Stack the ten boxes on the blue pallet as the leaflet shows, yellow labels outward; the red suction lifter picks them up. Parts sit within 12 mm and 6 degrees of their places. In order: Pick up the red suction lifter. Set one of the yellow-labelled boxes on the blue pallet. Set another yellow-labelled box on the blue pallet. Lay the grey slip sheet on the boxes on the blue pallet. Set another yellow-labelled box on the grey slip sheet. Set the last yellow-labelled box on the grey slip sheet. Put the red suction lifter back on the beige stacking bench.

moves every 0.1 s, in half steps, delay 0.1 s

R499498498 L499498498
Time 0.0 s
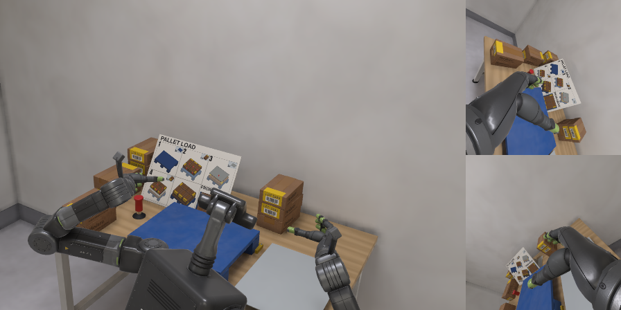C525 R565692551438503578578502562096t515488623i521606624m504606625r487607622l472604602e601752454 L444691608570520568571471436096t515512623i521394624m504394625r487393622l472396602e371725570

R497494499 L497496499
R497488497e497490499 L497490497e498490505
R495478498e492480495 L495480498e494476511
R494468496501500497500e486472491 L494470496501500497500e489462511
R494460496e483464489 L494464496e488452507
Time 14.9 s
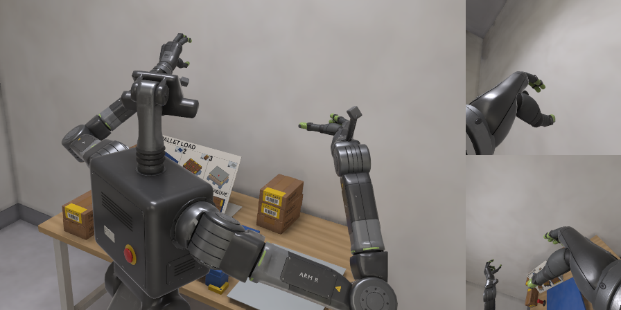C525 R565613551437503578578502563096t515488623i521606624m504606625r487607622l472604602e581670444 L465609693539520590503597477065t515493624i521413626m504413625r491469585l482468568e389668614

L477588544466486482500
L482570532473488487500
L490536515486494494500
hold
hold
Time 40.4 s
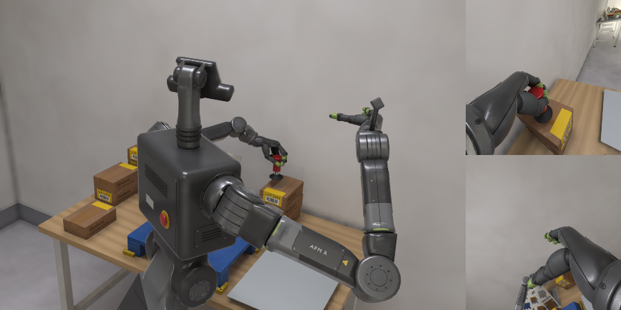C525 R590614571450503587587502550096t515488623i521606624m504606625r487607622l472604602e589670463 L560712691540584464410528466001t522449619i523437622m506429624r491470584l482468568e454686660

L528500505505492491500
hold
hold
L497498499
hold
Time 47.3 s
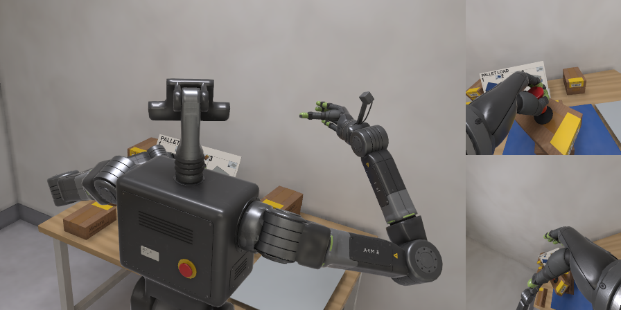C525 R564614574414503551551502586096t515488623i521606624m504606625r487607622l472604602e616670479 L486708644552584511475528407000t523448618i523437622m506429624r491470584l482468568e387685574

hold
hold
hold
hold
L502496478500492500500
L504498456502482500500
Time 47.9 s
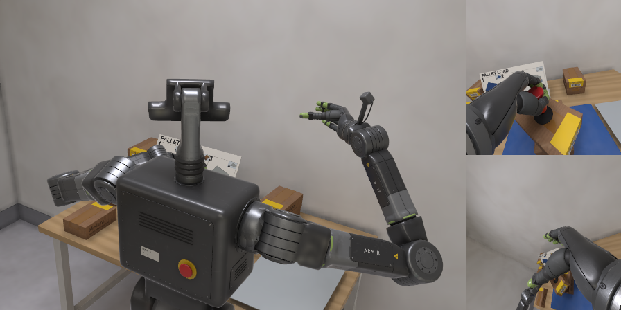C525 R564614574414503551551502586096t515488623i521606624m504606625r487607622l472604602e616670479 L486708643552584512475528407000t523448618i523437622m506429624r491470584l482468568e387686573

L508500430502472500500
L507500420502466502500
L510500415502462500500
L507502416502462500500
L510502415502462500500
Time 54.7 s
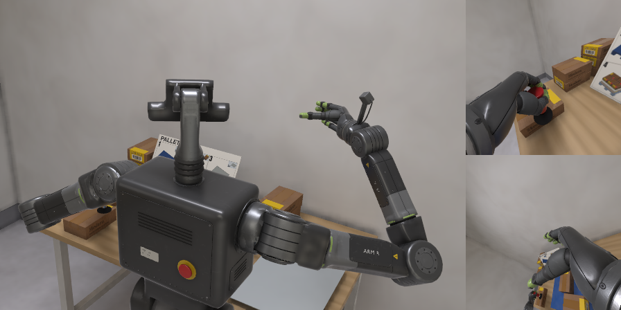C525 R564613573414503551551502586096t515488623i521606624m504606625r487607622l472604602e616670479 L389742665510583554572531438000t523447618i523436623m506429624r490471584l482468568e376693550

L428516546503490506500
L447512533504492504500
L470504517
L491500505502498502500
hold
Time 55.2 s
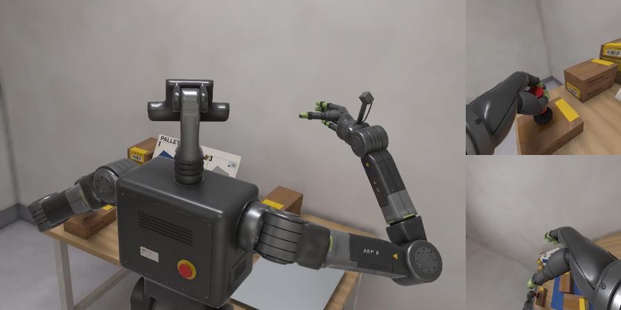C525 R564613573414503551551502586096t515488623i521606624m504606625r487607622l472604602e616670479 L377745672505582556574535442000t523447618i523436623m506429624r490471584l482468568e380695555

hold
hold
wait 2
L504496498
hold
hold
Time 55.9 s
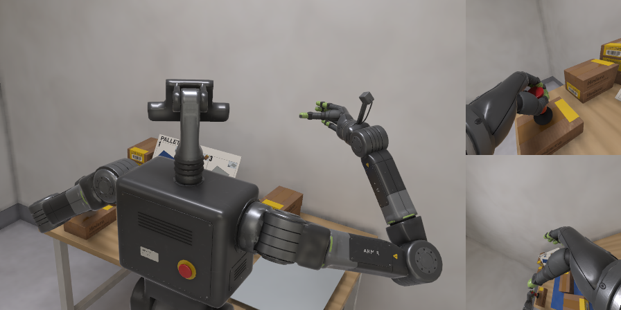C525 R564613573414503551551502586096t515488623i521606624m504606625r487607622l472604602e616670479 L377745672504582557574535443000t523447618i523436623m506429624r490471584l482468568e380696555

hold
L502516500502500500500
L502534502504500498500
L504540500
L504528500e516512505
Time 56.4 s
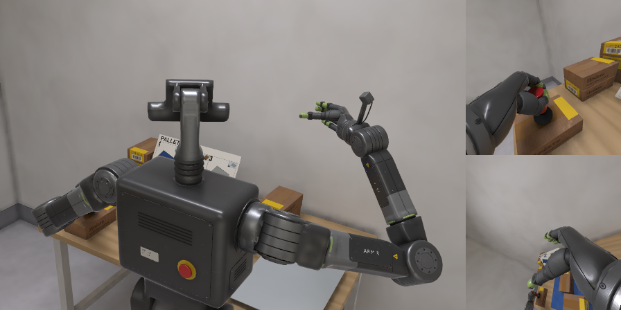C525 R564613573414503551551502586096t515488623i521606624m504606625r487607622l472604602e616670479 L377750673505581558574536443000t523447618i523436623m506429624r490471584l482468568e384700555

L500514500498500498500e505498509
L496504502494500495500
L496504502495500493500
L496502502496500496500
L498494500
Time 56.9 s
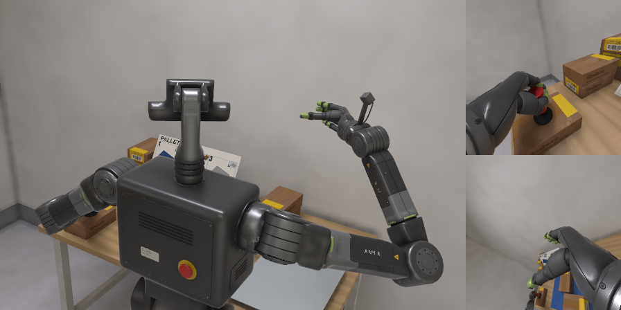C525 R564613573414503551551502586096t515488623i521606624m504606625r487607622l472604602e616670479 L377751673508582556575532442000t523447618i523436623m506430624r490471584l482468568e384698557

L500480500500500502500
L500458498502500502500
L502438498504500502500
L504432496
L504438496
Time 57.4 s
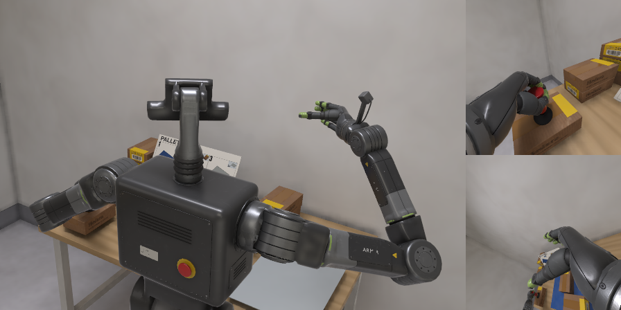C525 R564613574414503551551502586096t515488623i521606624m504606625r487607622l472604602e616670479 L377743673507582557575533443000t523447618i523436623m506430624r490471584l482468568e380694555

L502456498
hold
hold
L500494498500500502500
hold
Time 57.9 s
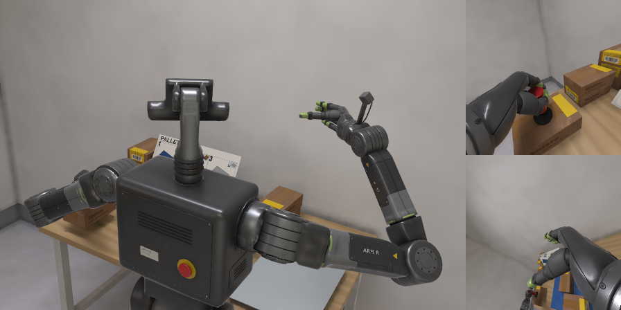C525 R564613574414503551551502586096t515488623i521606624m504606625r487607622l472604602e616670479 L377739673507582557575533443000t523447618i523436623m506430624r490471584l482468568e378691555

hold
hold
L529486495e500498504
L557480493e506504505
L589472490e515514509
L606468487e523522512
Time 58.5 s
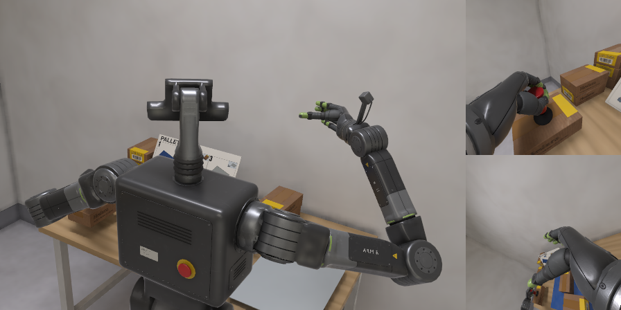C525 R564613574414503551551502586096t515488623i521606624m504606625r487607622l472604602e616670478 L387736672506582557575534443000t523447618i523436623m506430624r490471584l482468568e379693556

L616466488e531526517
L616466488e538528521
L616466488e546530524
L617468488500502502500e552530527
L617470488e560530529
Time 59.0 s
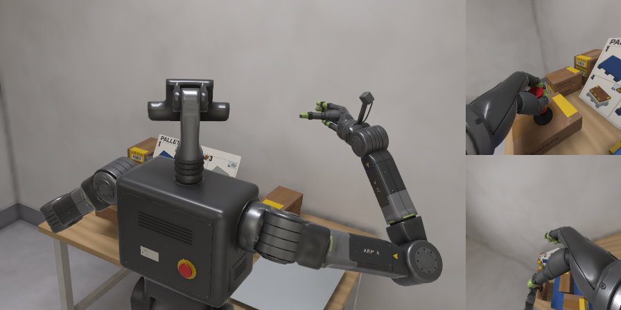C525 R564614574414503551551502586096t515488623i521606624m504606625r487607622l472604602e616670479 L416729671506582557575534443000t523447618i523436623m506430624r490471584l482468568e389700562

L618474486e566532530
L618480486502500500500e572532529
L618486486e580530527
L618488486e584526526
L616488486e586520524
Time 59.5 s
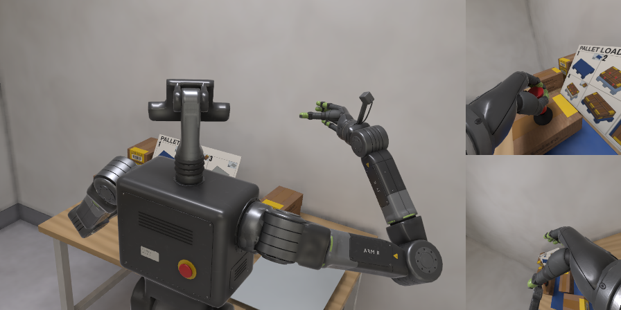C525 R564613574414503551551502586096t515488623i521606624m504606625r487607622l472604602e616670479 L445726670506582557574535443000t523447618i523436623m506430624r490471584l482468568e408708569

L597490489e575514519
L573490490e555508513
L539494491
L514494495500502500500
L498494498
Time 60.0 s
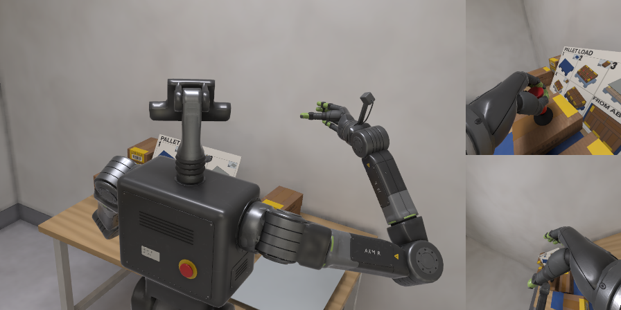C525 R565614574414503551551502586096t515488623i521606624m504606625r487607622l472604602e616670479 L461725669506582557574535443000t523447618i523436623m506430624r490471584l482468568e420710573

hold
hold
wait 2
L498494496
L496494496
hold
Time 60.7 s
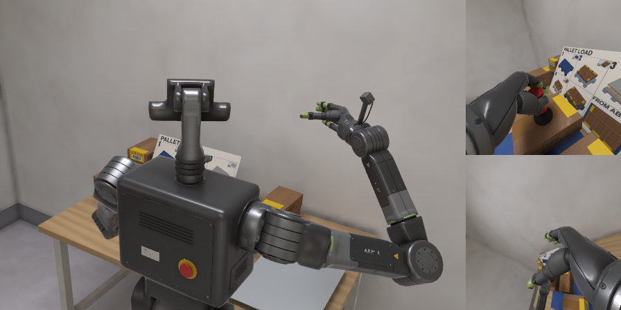C525 R564614574414503551551502586096t515488623i521606624m504606625r487607622l472604602e616670479 L461725669507582557574535442000t523447617i523436623m506430624r490471584l482468568e420710572

hold
hold
L511504489502498502500
L522512484
L526518482
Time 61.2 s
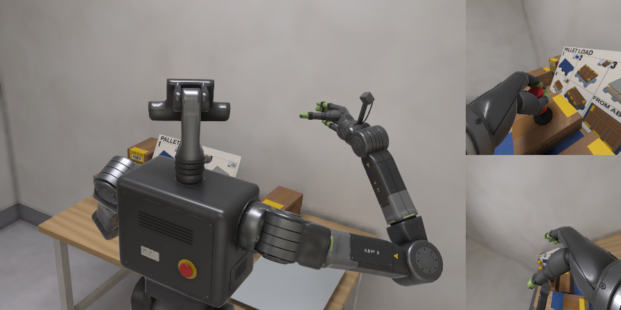C525 R564614574414503551551502586096t515488623i521606624m504606625r487607622l472604602e616670479 L463727667506581558574535443000t523447617i523436623m506430624r490471584l482468568e421711572

L519514486
L511516489
L505514494
L500512496
L498508498
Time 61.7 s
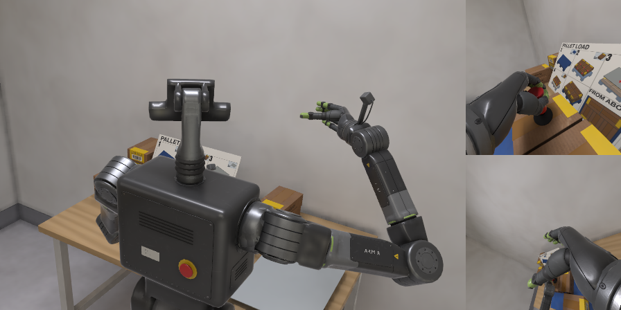C525 R564614573414503551551502586096t515488623i521606624m504606625r487607622l472604602e616670479 L466731666505581558574536443000t523447617i523436623m506430624r490471584l482468568e424713570

L496506500493500493500
L491504505487500485500
L487500509482500478500
L483500511480500476500
L483502511480500476500e487490509
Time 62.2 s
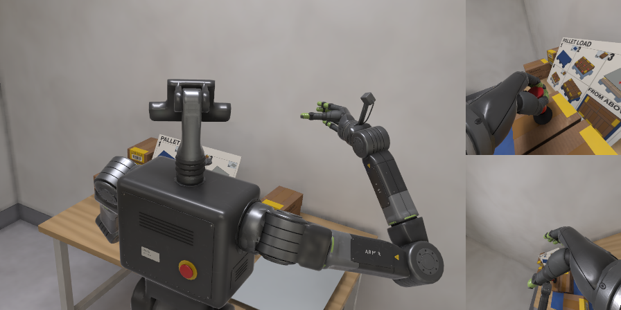C525 R565614573414503551551502586096t515488623i521606624m504606625r487607622l472604602e616670479 L464730667515585551578522441000t523447617i523436623m506429624r490471584l482468568e423712571

L485504509482500478500e487490507
L487506507485500483500e491494505
L491510505487500487500e494498501
L496506502493502491500
hold
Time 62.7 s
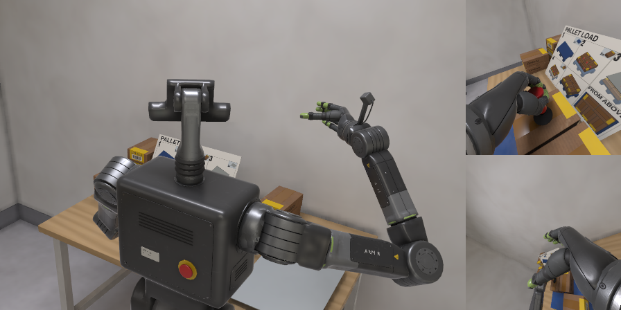C525 R564614573414503551551502586096t515488623i521606624m504606625r487607622l472604602e616670479 L462730668526587543579506440000t523446617i523436623m506430624r490471584l482468568e421710573

hold
hold
L504480500
L516454505500502502500
L545436516508510505500
L576444523511516509500
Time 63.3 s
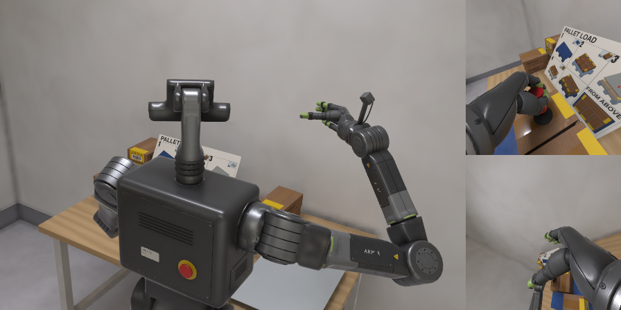C525 R564614574414503551551502586096t515488623i521606624m504606625r487607622l472604602e616670479 L464724669526587543578507438000t523446617i523436623m506430624r490471584l482468568e424708576

L596452529513520511500
L601454533515520513500
L600458531515520513500e561468532
L600458531515522513500
L600458531515522511500
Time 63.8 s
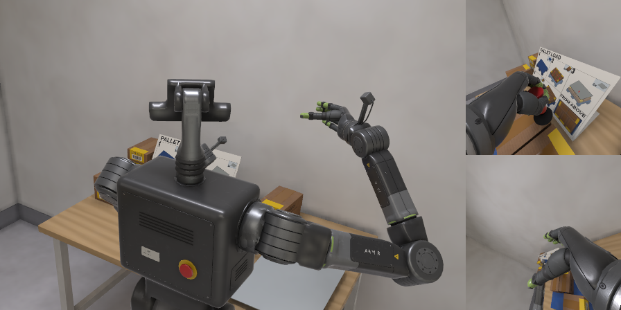C525 R565614574414503551551502586096t515488623i521606624m504606625r487607622l472604602e616670479 L488713678524584548565522428000t523446617i523436623m506430624r490471584l482468568e439701585

L596460529515522511500
L582468523513518509500
L563476518511514507500
L533488509508508505500
L510494503
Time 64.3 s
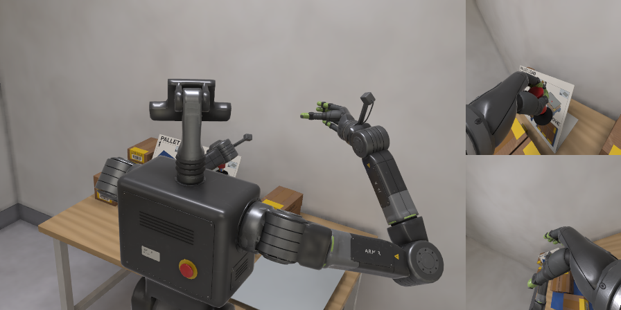C525 R565614573414503551551502586096t515488623i521606624m504606625r487607622l472604602e616670479 L509706686524581553551536422000t523446617i523436623m506430624r490471584l482468568e452694589

hold
hold
hold
hold
hold
L496498500
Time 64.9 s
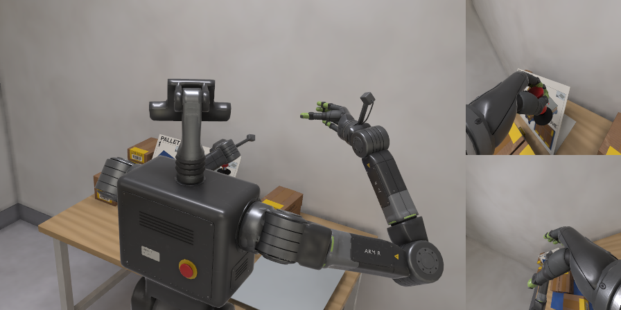C525 R565614573414503551551502586096t515488623i521606624m504606625r487607622l472604602e616670479 L509706686524581553550537422000t523446617i523436623m506430624r490471584l482468568e452694589

hold
hold
hold
L498498498 B500501499
B501506493
B503515480
